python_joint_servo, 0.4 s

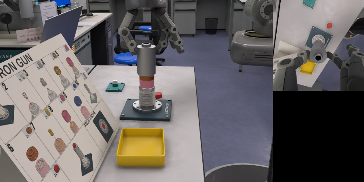R joints -18 38 58 85 -59 89 -159, 390 488 203, 0 0 -100, -85 -53 0, 48, tips 0 -37 176, 30 98 175, 0 34 178, -30 95 177. Torso joints 737. Camera 109 1430 427, 30 -89 -34, -95 -31 -2
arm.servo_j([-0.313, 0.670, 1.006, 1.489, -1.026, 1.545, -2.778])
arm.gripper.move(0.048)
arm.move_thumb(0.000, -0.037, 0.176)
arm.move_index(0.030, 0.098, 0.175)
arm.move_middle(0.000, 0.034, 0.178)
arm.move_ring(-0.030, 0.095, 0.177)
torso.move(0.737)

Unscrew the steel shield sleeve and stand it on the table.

arm.servo_j([-0.350, 0.667, 0.971, 1.309, -1.067, 1.722, -2.814])
arm.gripper.move(0.033)
arm.move_thumb(0.000, -0.017, 0.170)
arm.move_index(0.030, 0.098, 0.176)
arm.move_middle(0.000, 0.004, 0.168)
arm.move_ring(-0.030, 0.094, 0.177)
